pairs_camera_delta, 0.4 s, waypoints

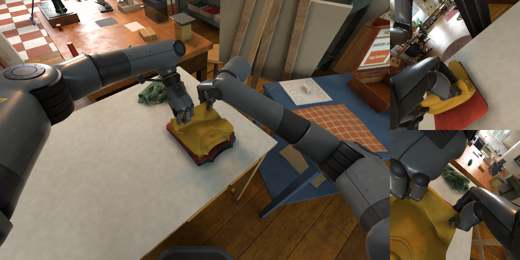R 43 -99 722, 1 63 77, -60 -61 51, 6, tips 16 32 124, 24 53 126, 6 56 125, -13 47 121. L -56 -38 673, -1 62 79, -61 -63 49, 4, tips 16 -31 125, 24 -50 125, 6 -53 125, -13 -49 122. Base. Head 0 52. Camera 1354, 0 -62 -79

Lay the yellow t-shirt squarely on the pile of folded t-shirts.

R: position x=-7 y=+7 z=+22 rotation rx=+0.1 ry=+0.0 rz=+0.0 grip=-6 thumb thumb_x=+3 thumb_y=+19 thumb_z=-6 index index_x=-1 index_y=-13 index_z=-5 middle middle_x=+0 middle_y=-6 middle_z=-2 ring ring_x=+0 ring_y=+0 ring_z=+0 | L: position x=-7 y=+5 z=+21 rotation rx=+0.3 ry=+0.0 rz=+0.0 grip=-4 thumb thumb_x=+3 thumb_y=-22 thumb_z=-7 index index_x=-1 index_y=+9 index_z=-4 middle middle_x=+0 middle_y=+6 middle_z=-3 ring ring_x=+1 ring_y=+1 ring_z=-1 | base forward=+0 left=+0 turn_left=+0.0 | head pan=+0.1 tilt=+0.0
